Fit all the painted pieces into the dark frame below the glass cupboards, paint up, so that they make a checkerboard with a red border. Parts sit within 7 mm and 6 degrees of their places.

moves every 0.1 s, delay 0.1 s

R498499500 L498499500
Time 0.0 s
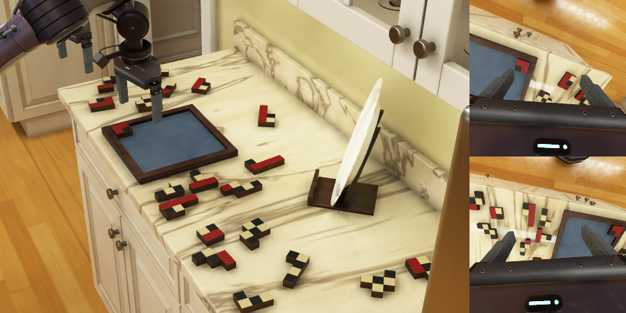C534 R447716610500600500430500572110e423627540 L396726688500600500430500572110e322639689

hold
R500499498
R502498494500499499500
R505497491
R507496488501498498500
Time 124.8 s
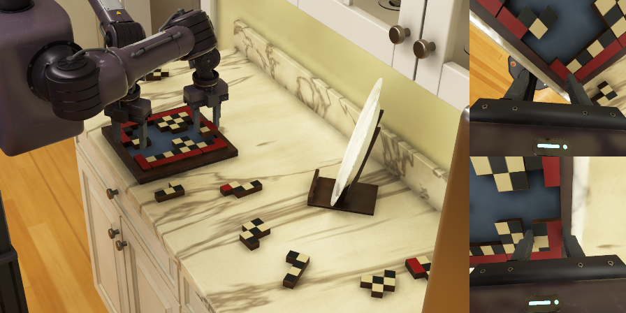C534 R481767676500600500588500548046e476668607 L433763649500600500592501462061e401664707

R501499496 L500499497
hold
L500500498
hold
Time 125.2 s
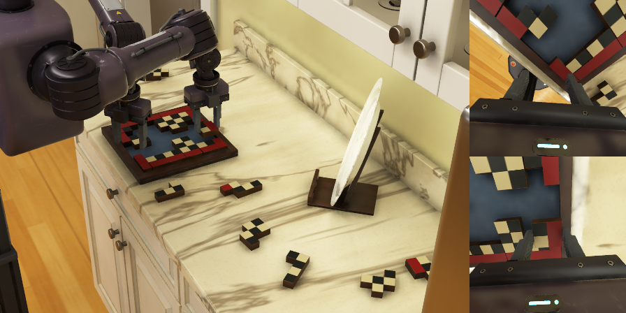C534 R481767675500600500588500548046e476668606 L434762648500600500592501462061e401664706

hold
R499500498
R498502498
R498504498
R499504498
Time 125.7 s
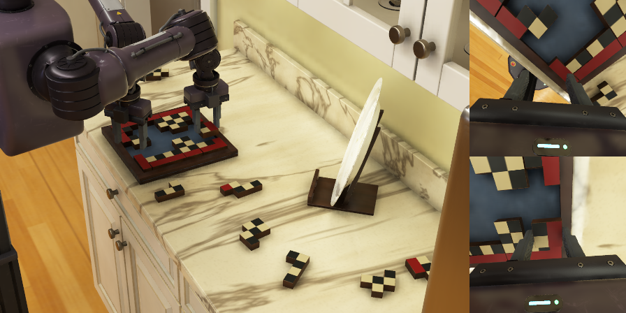C534 R481768675500600500588501548046e476668607 L434763648500600500592501462061e401664706

R500504498
R500504498
R500504498
R499504498
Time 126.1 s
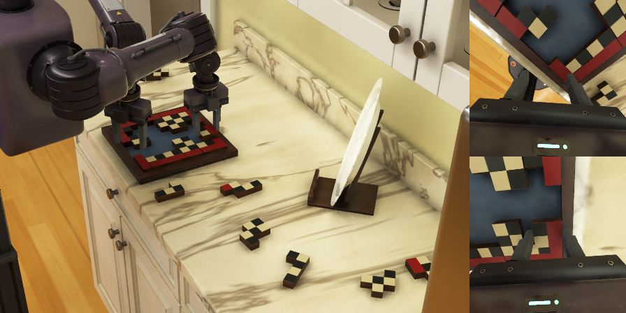C534 R481770675500600500588501548046e476670607 L434763648500600500592501462061e401664706

R499504498
R500504498
R501504498
R501504498
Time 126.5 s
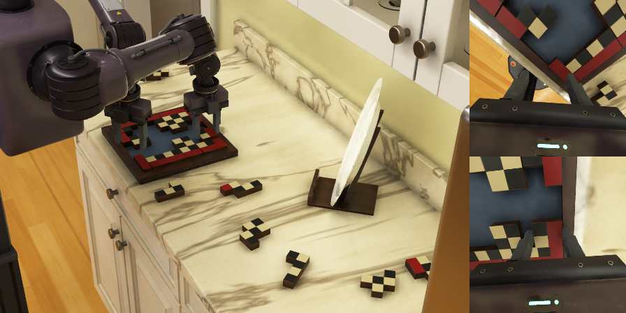C534 R481772675500600500588500548046e475671607 L434763648500600500592501462061e401664706

R500503498
hold
R499500498
hold
hold
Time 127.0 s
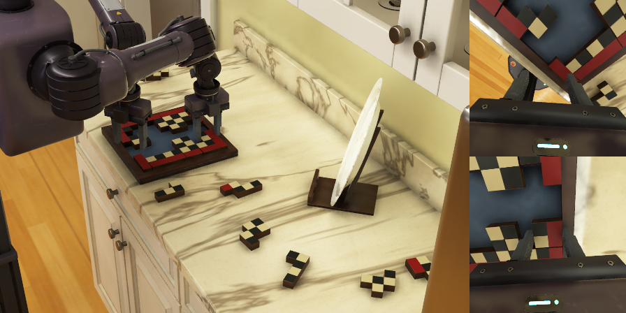C534 R481774675500600500588501548046e475672607 L434763648500600500592501462061e401664706

R499500498500500500510
R499500498500500500506
hold
hold
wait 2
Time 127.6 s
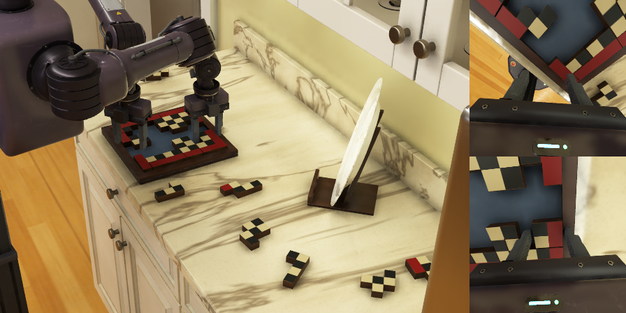C534 R481774675500600500588501548052e475672607 L434763648500600500592501462061e401664706

R500493498
R500481498
R503473490
R511475472501502500500
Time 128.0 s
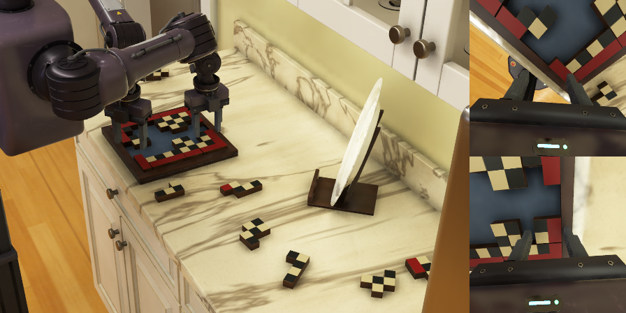C534 R482767674500600500588500548052e478667605 L434763648500600500592500462061e401664706

R518482456501503500497
R522492447500504500500
R524498443499505500500 L504499494500503500500
R524500443499505500500 L513499487500509500500
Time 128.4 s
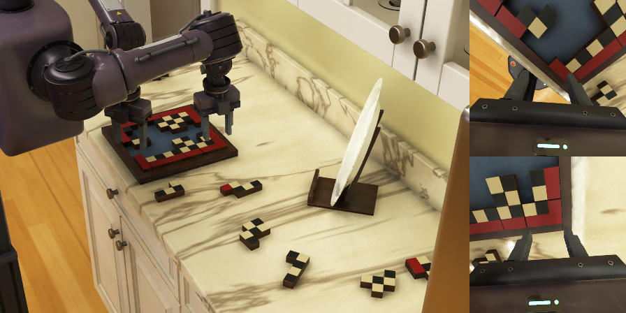C534 R492763652500600500591500542051e492661585 L434763647500600500592500460061e402664706

R523500444500504500497 L523499478500515500500
R523499443500504500500e514493450 L532500470500521499500
R523499443500505500500e509493452 L538500464500526499500
R524499443499505500500 L540499461500527500500
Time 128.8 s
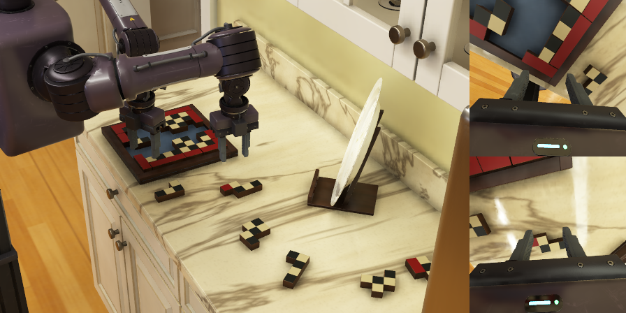C534 R502762628500600501593499536048e499658561 L448763635500600500575500434061e416664694

R524500443499505500497 L538500463499525500500
R523500444500505500500 L533504469499522499500e524499464
R522499446500504500500 L523509478500517499500
R522499446499504500500e493509455 L511514489500509499500
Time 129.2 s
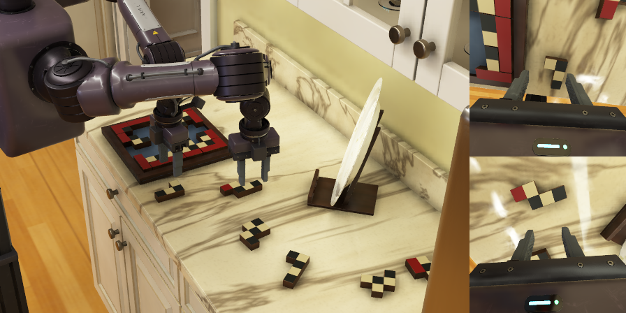C534 R514763602500600501596500529045e499657538 L463765621500600500549500413061e427664678

R522499446499505500500 L503513496499503499500
R522499445499505500500 L500506501
R523498445500505500496 L499501501500500500500
R523499444500505500500
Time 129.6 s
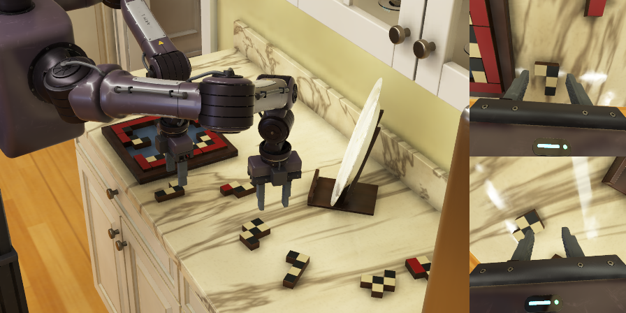C534 R524763578500600500598500522045e493661518 L465769621500600500546500411061e428667677

R524499445500504499495
R525500446499504500500 L498499500
R528499448499505500496
R531498450499505499500e494507490
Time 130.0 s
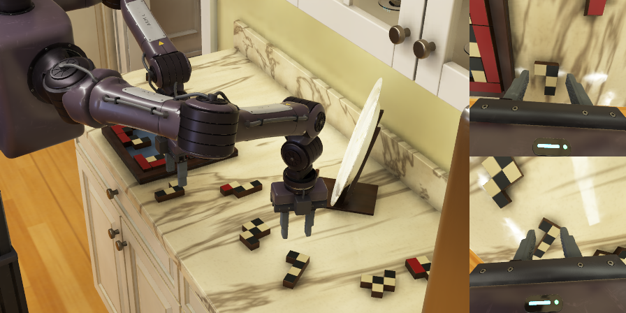C534 R537763553499600500599500515039e487664507 L464768620500600500547500411061e428667677

R531498452500504499500
R528499455500504500500
R524499463499504500500
R517499474
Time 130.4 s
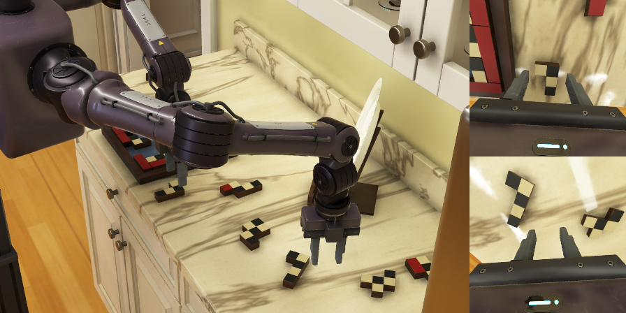C534 R550763534499600500600501508039e486666507 L464768620500600500547500411061e428667677

R510498485500501499500
R503498494500501499500
hold
hold
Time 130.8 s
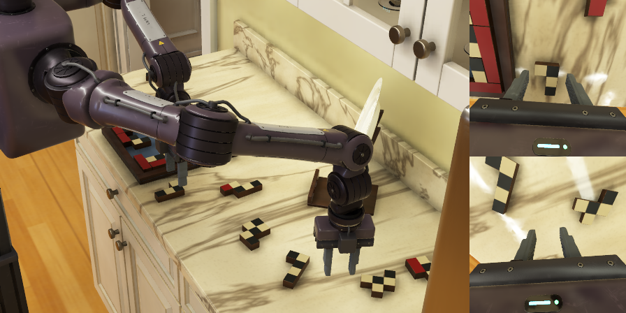C534 R553763530500600500600500507039e487666507 L464769620500600500547500411061e428667677

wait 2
R498499501
R497499502 L498499501
R496498503
R497498502 L498499501
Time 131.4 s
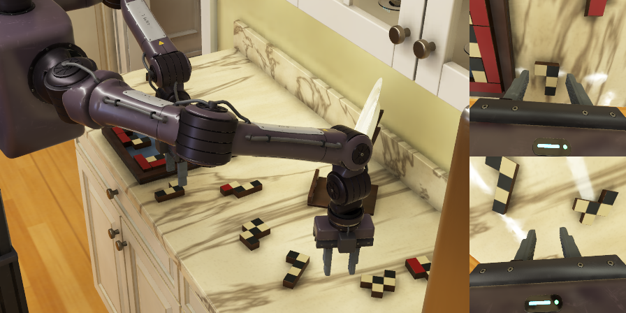C534 R553763530500600500600500507039e487666507 L464768621500600500547500411061e428667677

hold
hold
L498509501
L498518501
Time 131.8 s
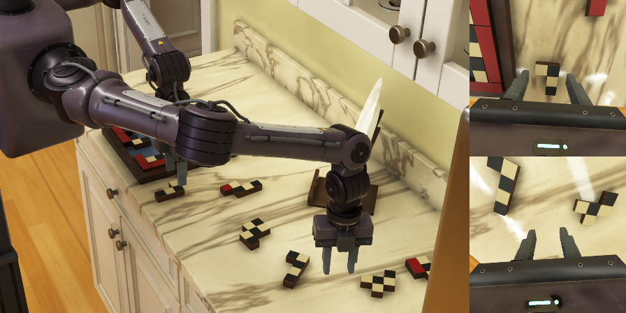C534 R553763531500600500600500507039e487666507 L464769621500600500547500412061e428667677

L498519501
L498515501500500499474
L498508500
hold
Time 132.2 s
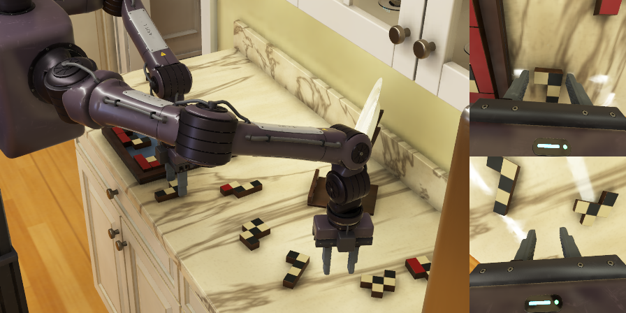C534 R553763531500600500600500507039e487666507 L464777621500600500547499412061e429672676

hold
hold
hold
L499497500
L499487500
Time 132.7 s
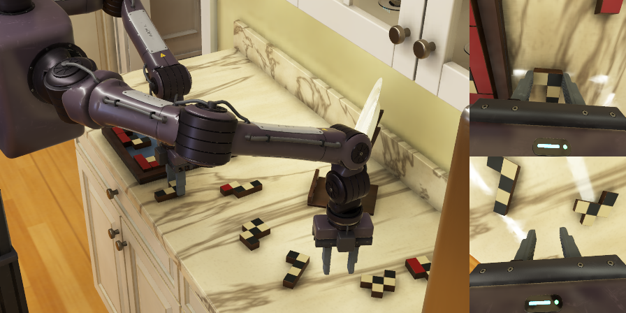C534 R553763530500600500600500507039e487666507 L464777621500600500547499412046e429672676

L498475502
L499468509500495500500
L499468519500489501500e491481515
L500480536500479501500e485488524
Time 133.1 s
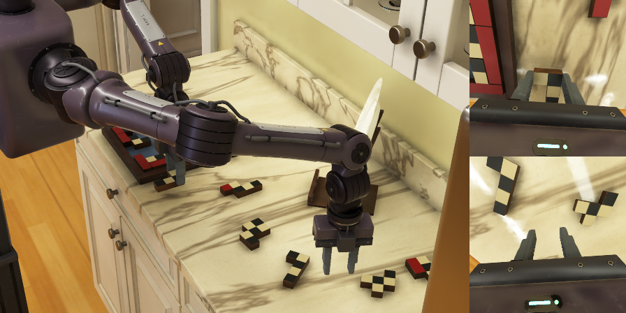C534 R553763530500600500600500507039e487666507 L464766623501600500551499414046e426664681

L501493551500470500500
L501499559500466500500
L501500560500465500500
L501500558501465500500
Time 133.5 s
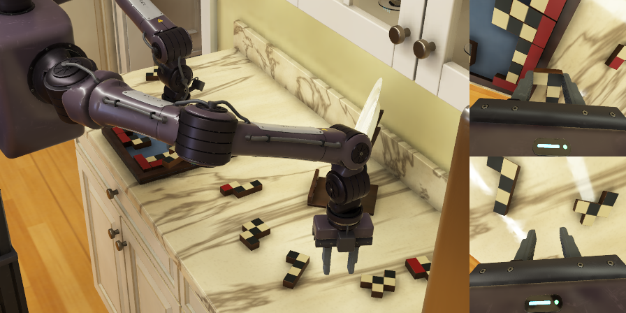C534 R553763531500600500600500507039e487666507 L465762646500600499584500446046e414665696

L501499557501466500500
L501499557501466500500
L500500557500466500500e480502515
Re503499505 L500500553500469500500e485501511
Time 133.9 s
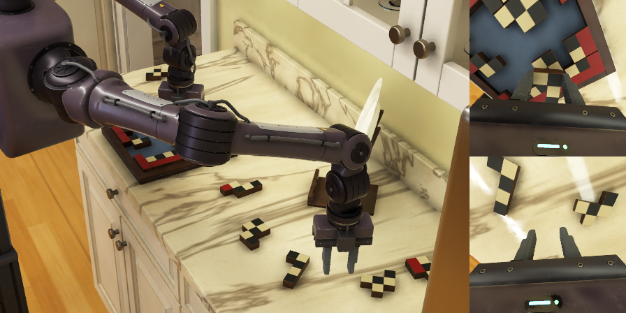C534 R553763530500600500600500507039e487666507 L466762669500600500599500490046e406666703

L500499547500473500500
L500499535501480500500
L499500523501486500500
L500499511500493499500
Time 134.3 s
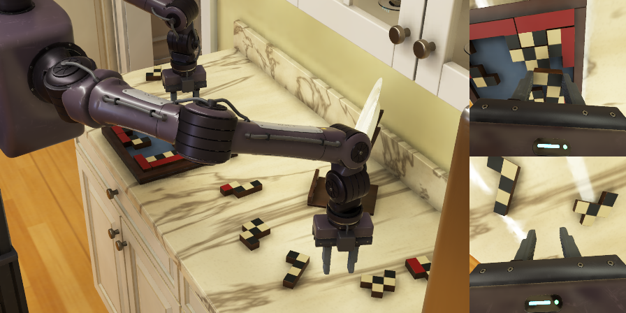C534 R553763531500600500600500507039e487666507 L466763690500600500594500533046e399667708

L499499503500498499500
hold
hold
B500499500
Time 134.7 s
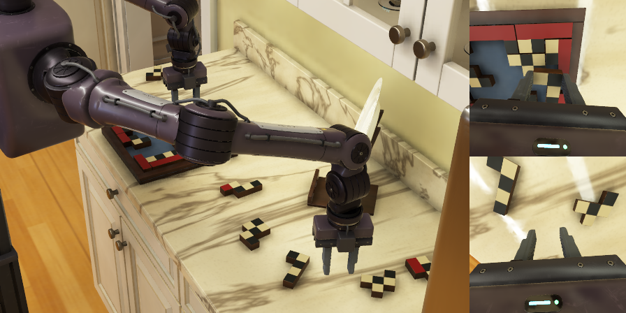C534 R553763530500600500600500507039e487666507 L467763692500600500593500537046e398667708

B499492504
B497481512
B495468520
B494459525
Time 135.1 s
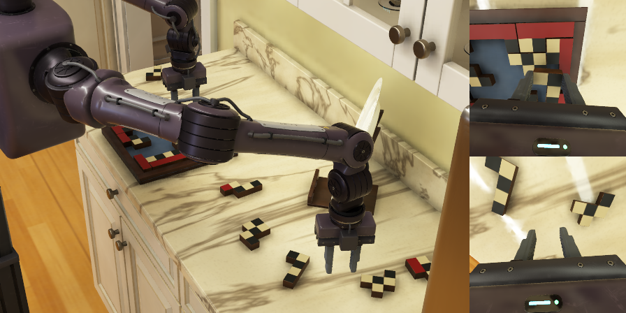C534 R555762531500600500600500509039e490666506 L466763691500600500592500539046e398667705

B494456526
B494460524
B495468519
B497479513
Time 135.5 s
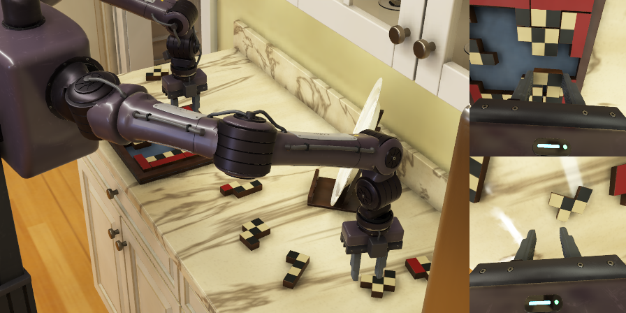C534 R570763526500600501599500517039e507666497 L468762678500600501589500546046e398667687

hold
hold
hold
hold
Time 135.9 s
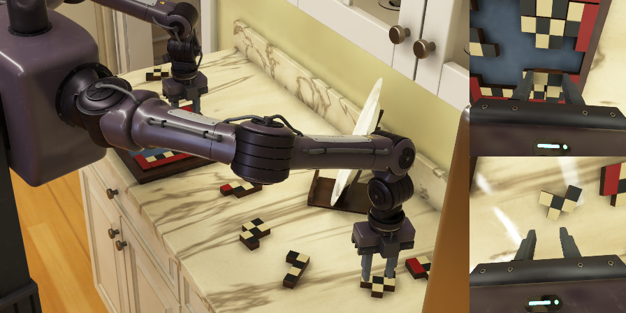C534 R571762528500600500598500519039e509666496 L467763678500600500588500548046e397667686

hold
hold
hold
hold
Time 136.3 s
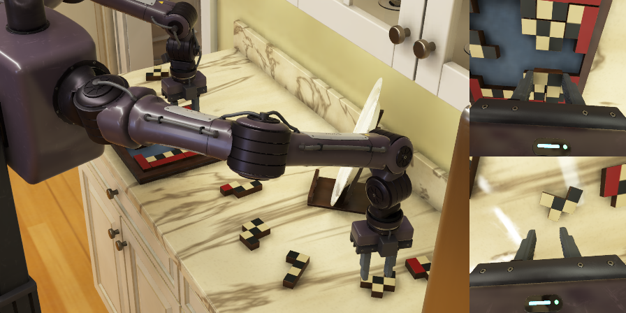C534 R572763526500600500598500518039e509666496 L467763677500600501588500547046e398667685

hold
hold
R506498511500508500500 L497508500
R516499523500517500500 L496515500
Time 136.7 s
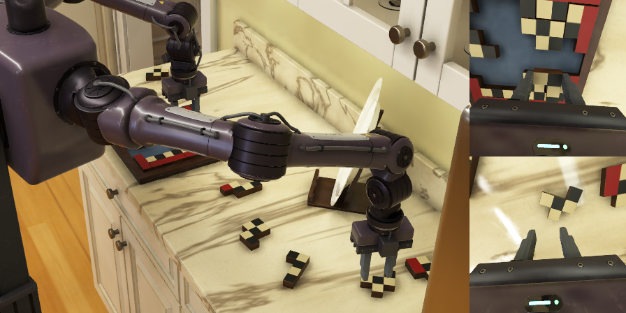C534 R572762527500600500599500517039e510666498 L467763678500600500588499548046e398668685

R523502532500522500500 L497512501
R524506534499523500500
R515511524499516500500
R504514511500507499500
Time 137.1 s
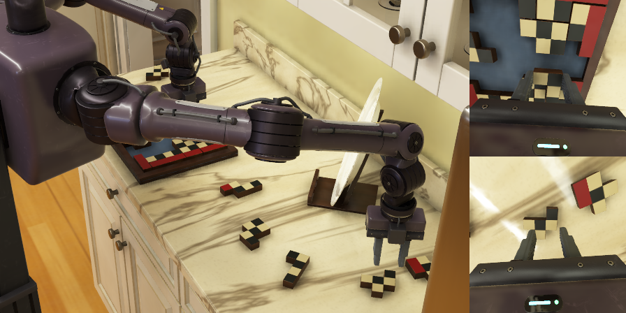C534 R581764539499600500599501488039e516668514 L466767678500600500588500548046e398670685

R499508501
L498498498500500500500
R498499499
R498499501500500500500 L499500501
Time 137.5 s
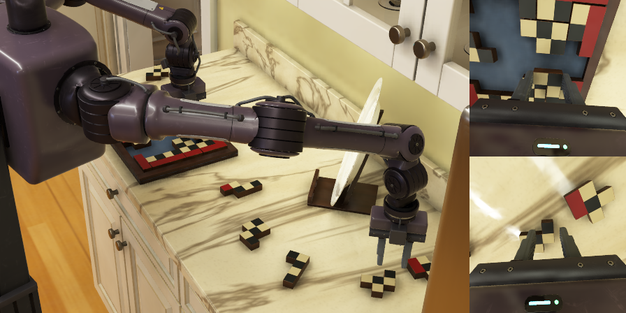C534 R583768542500600500598500482039e517670518 L466767677500600500588500548046e398670685

hold
hold
hold
R498498498
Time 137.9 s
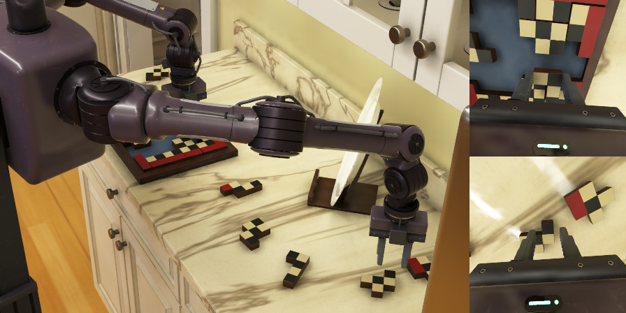C534 R583768543500600500598500482039e517671518 L467767678500600500588500548046e398670685

R497498498
R497498499
hold
hold
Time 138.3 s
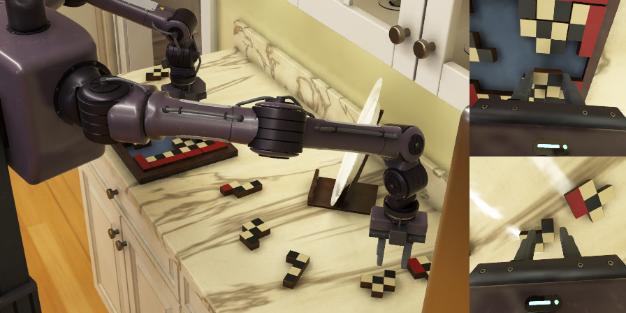C534 R583768542500600500598500482039e517670518 L466767678500600500588500548046e398670685

hold
L498501499
L498503499499501500500
L499503500
L499502500
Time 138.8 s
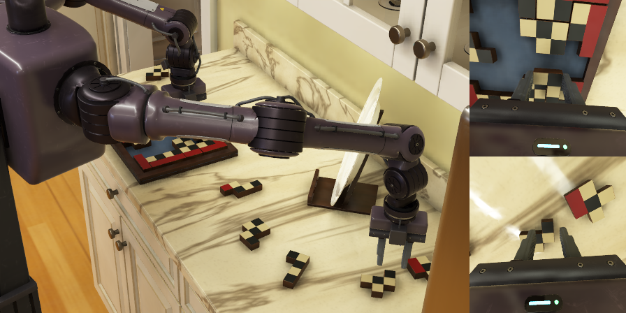C534 R583768542500600500598500482039e517670518 L466768678500600499588501547046e398670685

L498502500
L498502500
L498503500
L498503500
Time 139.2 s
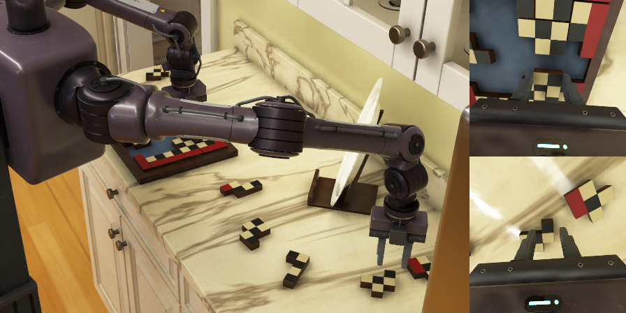C534 R583768542500600500598500482039e517670518 L466769678500600499588500547046e398671685

L498504500
L499505500
L499505500
L498504499
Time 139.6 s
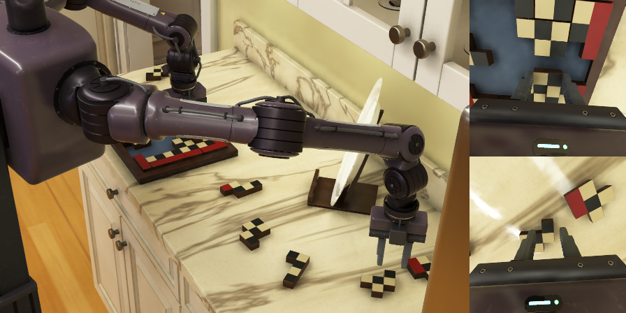C534 R583768542500600500598500482039e517670518 L467772678500600499588501547046e399672685

L498504499
L499504500
L499502500
hold
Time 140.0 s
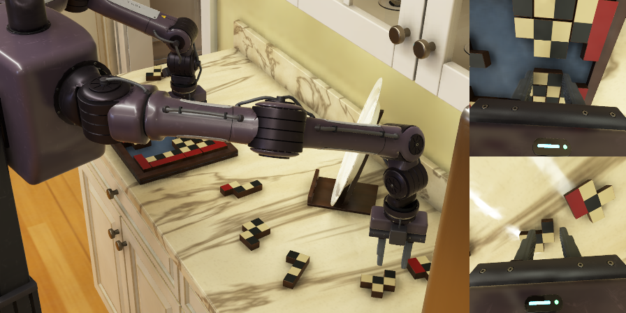C534 R583768542500600500598500482039e517670518 L467774677500600499588501547046e399673685

hold
R498508500
R498517500500501499500
R497518500 L499500500500499500500
